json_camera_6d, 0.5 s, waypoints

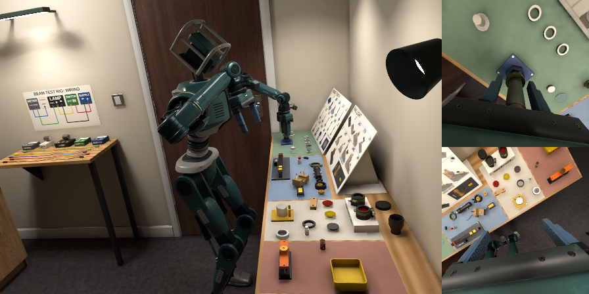R 112 -85 1259, 38 91 18, -48 36 -80, 110. L 390 -88 2034, 13 93 33, 34 27 -90, 51. Base. Camera 723, -14 -93 -34
{"right": {"position": [0.112, -0.085, 1.259], "rotation": [0.795, -0.215, -0.567, -0.477, 0.357, -0.803], "gripper": 0.110}, "left": {"position": [0.390, -0.088, 2.034], "rotation": [0.931, -0.234, 0.279, 0.338, 0.273, -0.901], "gripper": 0.051}, "base": [0.000, 0.000, 0.000]}

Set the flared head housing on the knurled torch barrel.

{"right": {"position": [0.112, -0.085, 1.259], "rotation": [0.795, -0.215, -0.567, -0.477, 0.357, -0.803], "gripper": 0.110}, "left": {"position": [0.379, -0.175, 2.006], "rotation": [0.933, -0.238, 0.269, 0.331, 0.281, -0.901], "gripper": 0.066}, "base": [0.000, 0.000, 0.000]}
